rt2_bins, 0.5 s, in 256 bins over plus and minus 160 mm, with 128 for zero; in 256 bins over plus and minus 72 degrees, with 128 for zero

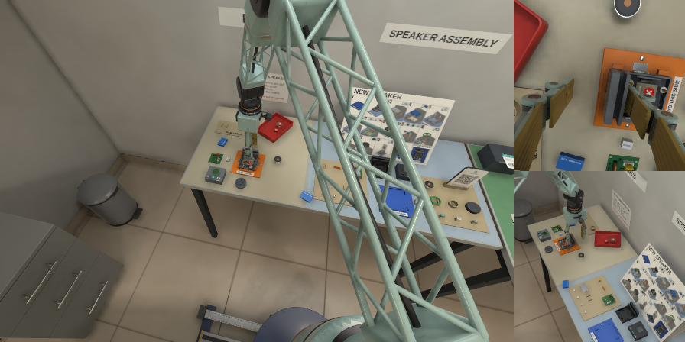R 776 422 40, 0 0 -100, -100 0 0, 84. Base. Camera 51 227 901, 57 13 -81, 23 -97 0

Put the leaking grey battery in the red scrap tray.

0 122 128 137 128 128 128 134 128 128 128
